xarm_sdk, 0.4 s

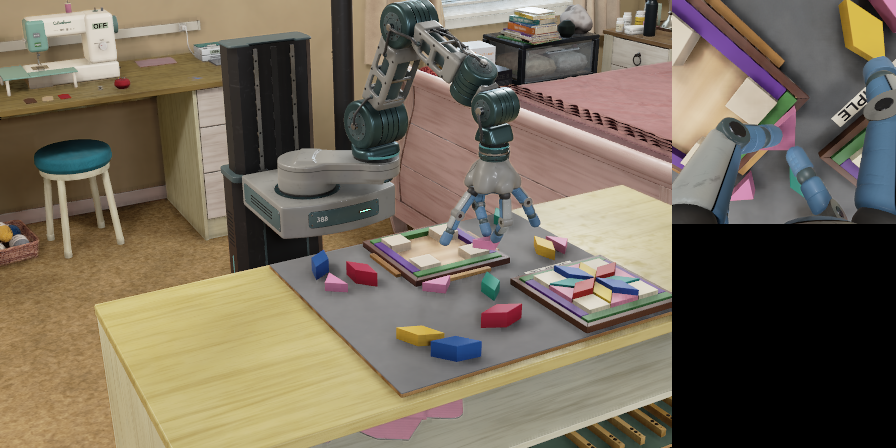R 524 203 90, 0 0 -100, 100 -6 0, 14, tips 0 -16 158, 106 0 151, 0 17 158, -106 0 152. Base. Camera 1927 -815 825, -83 40 -38, 44 90 -3
arm.set_servo_cartesian([523.9, 202.5, 89.9, 179.8, -0.1, 86.5])
arm.set_gripper_position(72)
arm.move_thumb(0.0, -15.8, 157.8)
arm.move_index(105.7, 0.0, 151.4)
arm.move_middle(0.0, 16.8, 157.9)
arm.move_ring(-105.7, 0.0, 151.7)
base.move(0.0, 0.0, 0.0)

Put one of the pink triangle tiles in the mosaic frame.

arm.set_servo_cartesian([416.7, 163.1, 90.2, 180.1, -0.1, 88.3])
arm.set_gripper_position(0)
arm.move_thumb(0.0, -11.8, 156.1)
arm.move_index(109.7, 0.0, 149.4)
arm.move_middle(0.0, 9.9, 155.0)
arm.move_ring(-109.7, 0.0, 149.7)
base.move(0.1, 0.0, 0.0)
